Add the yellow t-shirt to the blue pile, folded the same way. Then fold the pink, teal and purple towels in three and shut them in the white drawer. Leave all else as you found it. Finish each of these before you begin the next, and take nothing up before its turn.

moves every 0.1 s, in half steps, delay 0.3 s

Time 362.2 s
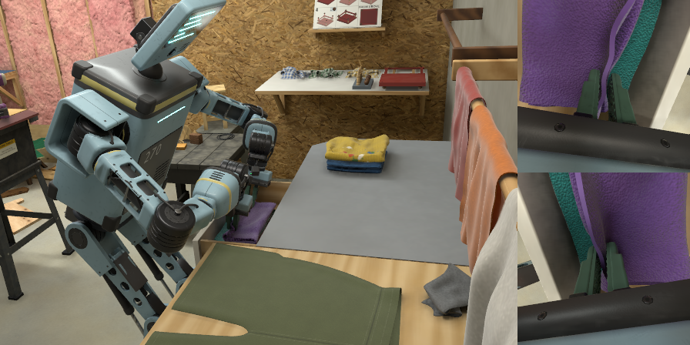C522 R466683599490596527594519471012e437634516 L479683637475596484406481530012e487631723

L498500500
R500498500
R498498500 L498498500
R496498501 L496498501
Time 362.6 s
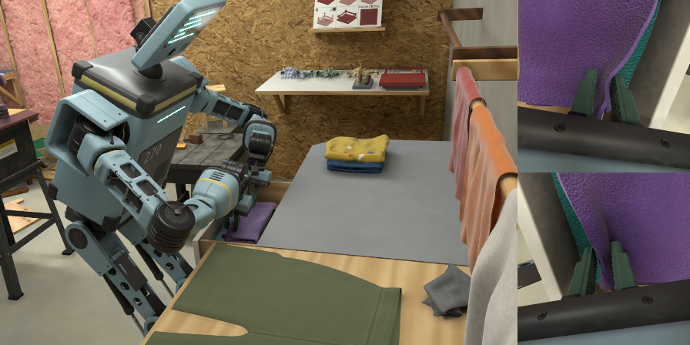C522 R466683599488595527593520471019e437634516 L478683637475596484406481530019e486631723

R492498502 L492496502
R490496502 L488496503
R488494503 L488494503
R489492505 L488494503
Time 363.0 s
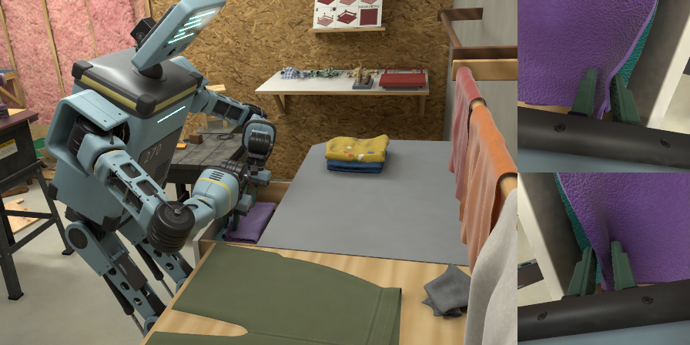C522 R465682599488595527593520470019e437634516 L477682637475596484406481530019e486631723

R491490504 L492490502
R494484501 L494486501
R496478501 L496478501
R498474500498500499504 L498474500500500500504
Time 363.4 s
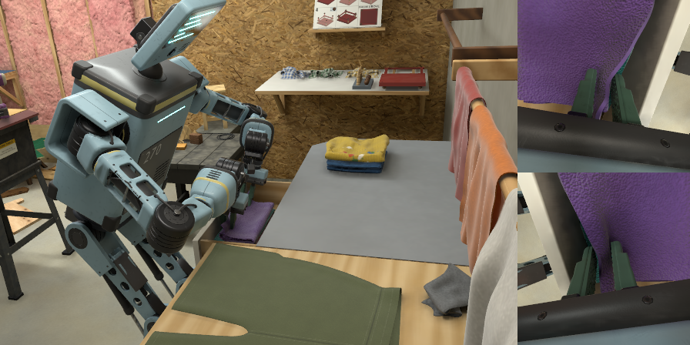C522 R463681600488595527593520470019e437634516 L475681638475596484406481530019e486630724

R502468500497500497500 L502468500499500496500
R506462499498500492507 L506462499498500492503
R512456497498500490500 L512456497498500490500
R513456495498500490500 L515454494498500490500
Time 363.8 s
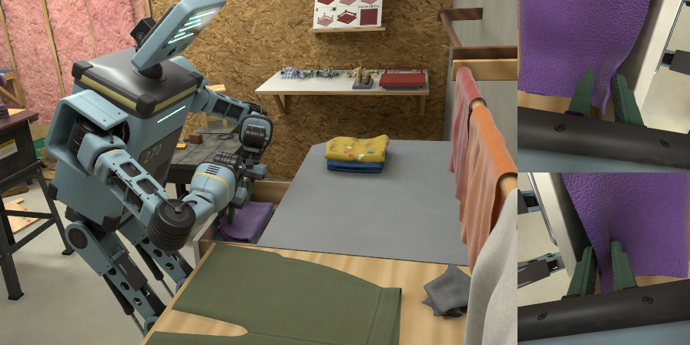C522 R462675600490596526594518470023e439632515 L475675638477596484406482530023e487629724

R510470498 L509470496
R504490499 L504490499
hold
L500500500
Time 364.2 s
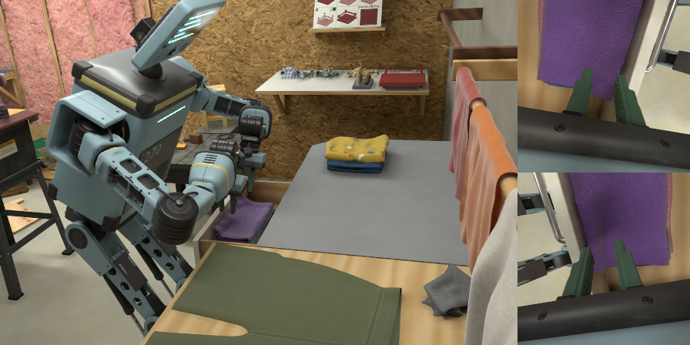C522 R465667599496597525595512470026e441628515 L477667637483597482405488530026e489625723

R500498498 L498498499
R499492488500500498500 L488494495502502501500
R499484478499500496503 L479490491505502503500
R497478470499502496500 L471488484507500504500
R495474464499502496500 L467488483509500504500
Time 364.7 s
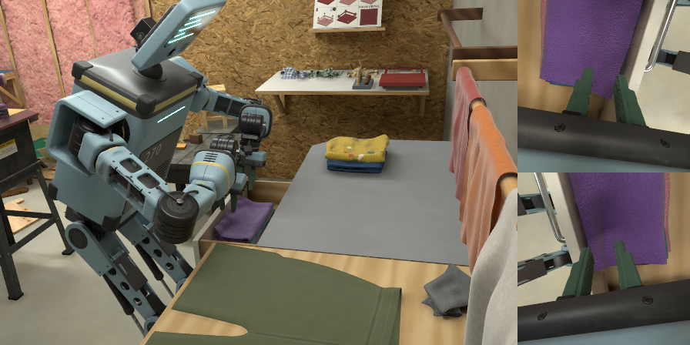C522 R465666598496597525595511470026e441627514 L476666637482597483405488530026e490626722

R494472460499500494500 L463488482509502504500
R495470456499500494503 L461490483510502506500
R495468454499502494500 L459494483512502507500
R494466452499502494504e469468458 L459496483512502505500
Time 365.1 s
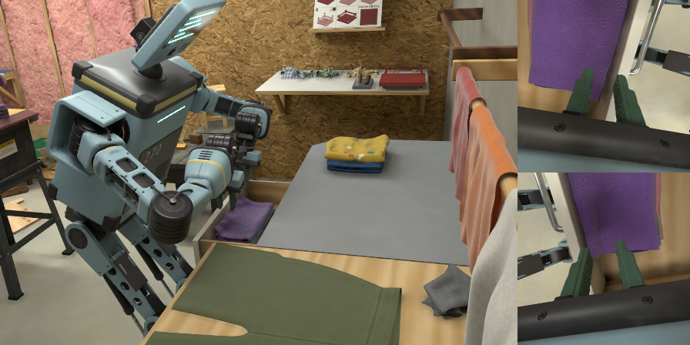C522 R464661592499597524595508469029e437624508 L470664634480597488406484530026e493628714

R493466448498500492500 L456500482509502504500e512508448
R495466446498500492504 L454504482508500500500e517500451
R492466444500502494500 L454510482506500500500e517494451
R494466444500502494503 L457512484506502500500e515492453
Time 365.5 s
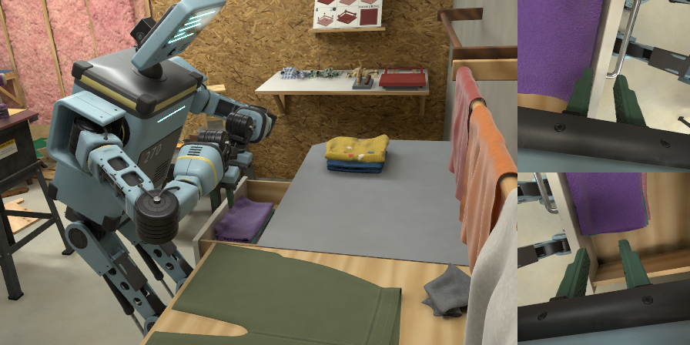C522 R463654582505597523595503468036e430617499 L461662631476597496407478530026e496630703

R495468446499500494500 L462516487506502500500e508502457
R494470450499500494503 L467520492506502499500e499512463
R493472454499502494500 L476524496502500493500
R496472460499502494500 L485528498499500488500
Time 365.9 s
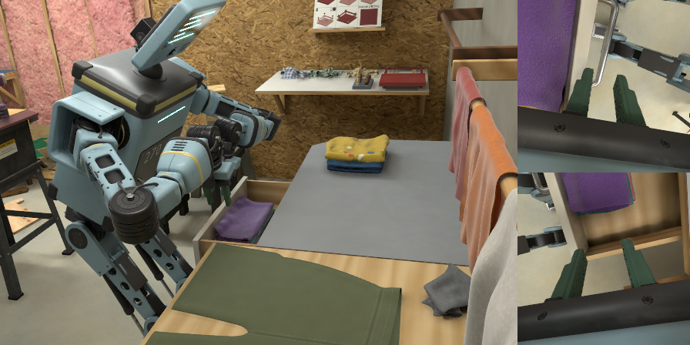C522 R461647569510597523595498467043e420612490 L452665627476597502407476529026e499630692

R496476466499500496500 L491536498496500483500
R497480470499500496504 L496542499493500481500
R496484474 L498544500491500482500
R497486480500500498500 L500538500492500483500
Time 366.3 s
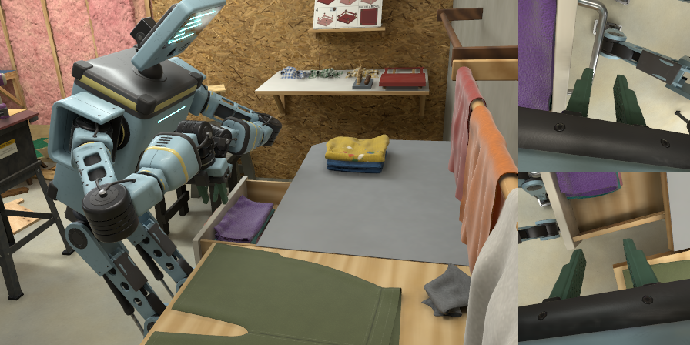C522 R460640559515596522594493467046e411607485 L447672626484599502406484529026e498634688

R499494488 L500522500496500491500
hold
R500500500
L500500500
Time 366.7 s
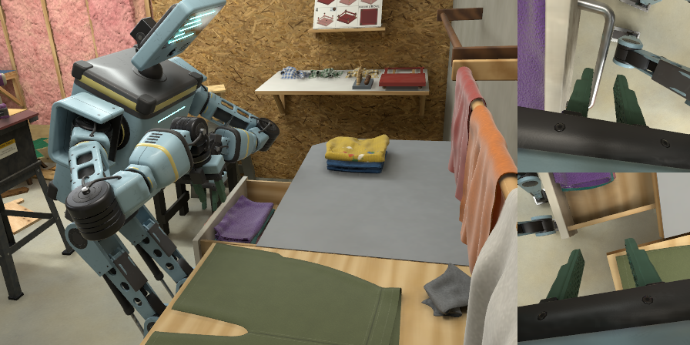C522 R459637555517596521594491467050e406605484 L447679626495600497405496530026e495637688

L500502500500500498500
L500510500499500494500
L502516500496500491497
L504524499495500489500
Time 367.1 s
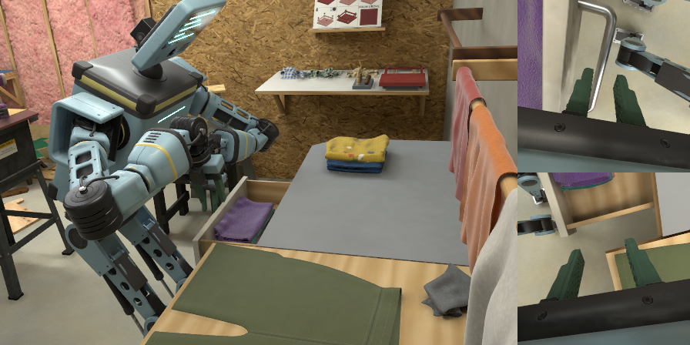C522 R459637555516596521594491467050e406605484 L447680626496600497405497530026e495637688

L504528499492502485500
L501528498492502485500
L501526498492500485500
L504524499494500485500
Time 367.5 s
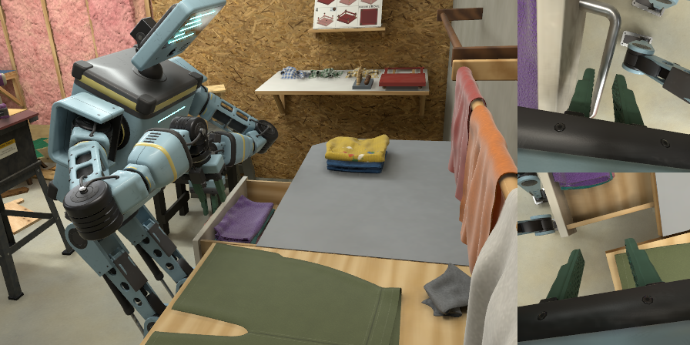C522 R459637555516596521594491467050e406605484 L448684626504600493405506530023e494639689

L502520500495500489500
L502512500497500495500
hold
hold
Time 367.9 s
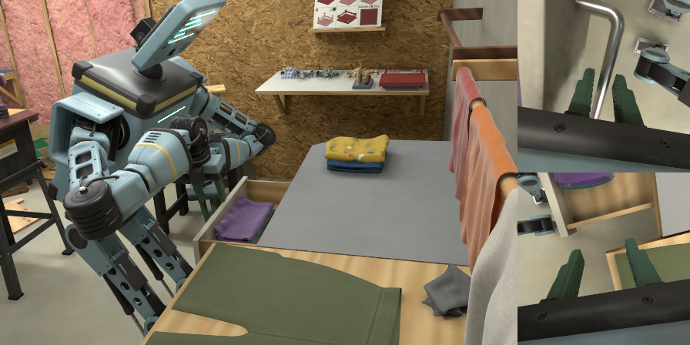C522 R459637555516596521594491467050e406605484 L448689625514598489406517530023e492642689

hold
L500500500500500500487
hold
hold
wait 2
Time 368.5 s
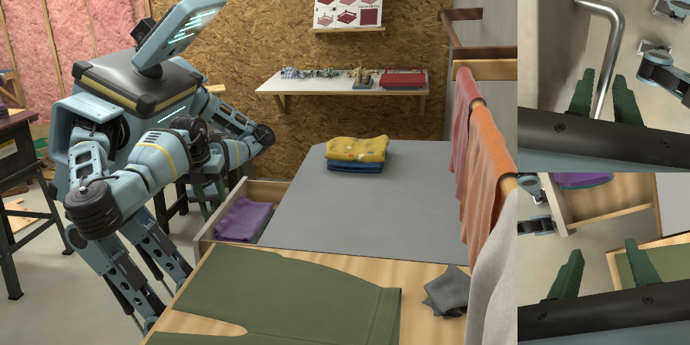C522 R459637555516596521594491467050e406605484 L448690625515598488406518530015e492642689

hold
L504500499500500498509
L509500496500500498507
L517500494499502496500
L519500493499502496497
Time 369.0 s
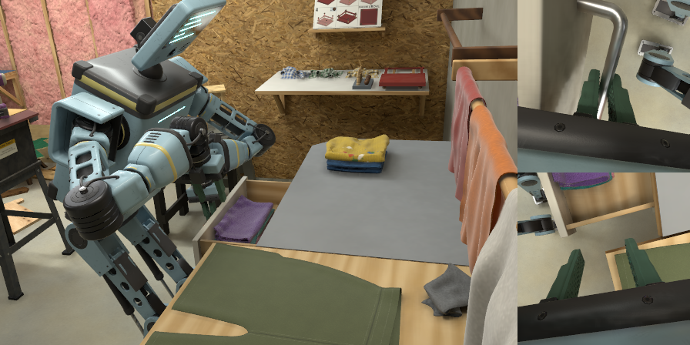C522 R459637555516596521594491467050e406605484 L449690625515598488406518529021e492642689

L523500492499500494500
L525500492497500495497
L527500491497500495500
L529500491497500495496
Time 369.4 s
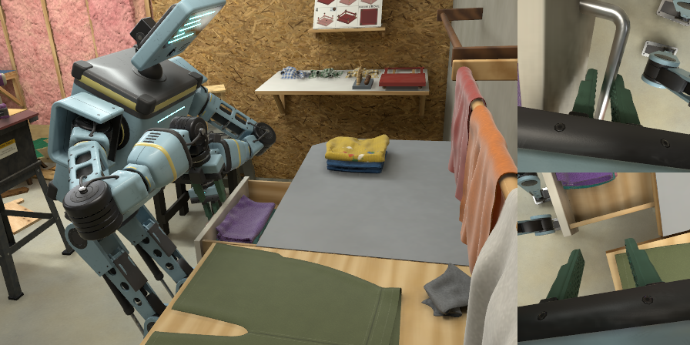C522 R459637555516596521594491467050e406605484 L452690624518598487407521530018e492641689

L531500490499500494500
L531500490498500492497
L533500490496500491500e511484501
L533498490496500491500
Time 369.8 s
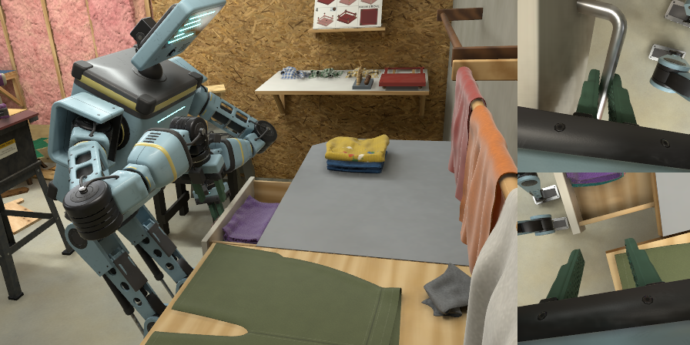C522 R459637555517596521594491467050e406605484 L457690622521597485408524529012e494639691

L534498489497502488500
L534498489497502486500
L534500489495502487500
L534500489495502487500
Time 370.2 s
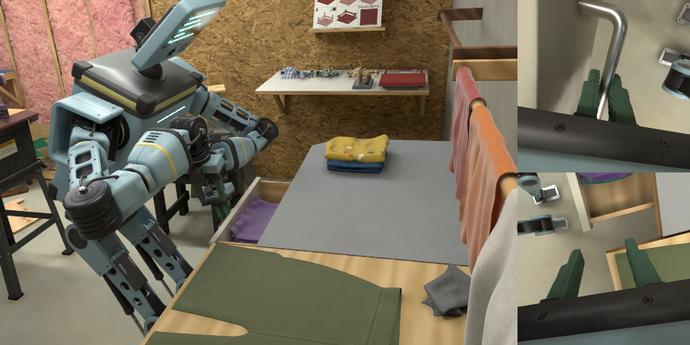C522 R459637555516596521594491467050e406605484 L463690620527595483409531528012e495637691

L536498489497502486500
L536498489497502486500
L536498489497502486500
L536498489495502487500
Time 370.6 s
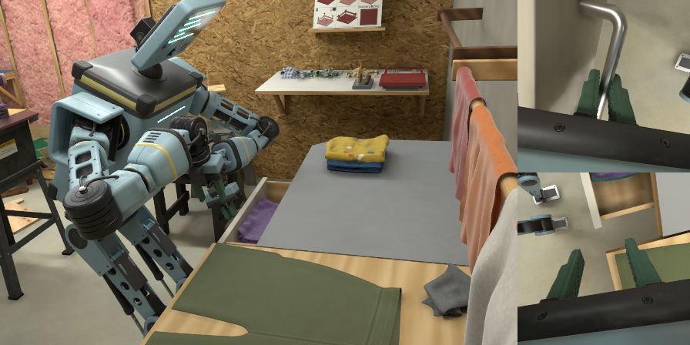C522 R459637555516596521594491467050e406605484 L469690618535591480412540527012e496635691

L536498489494502485500
L534498489496502484500
L534498489497502486500e505490497
L534498489497502486500e507488496
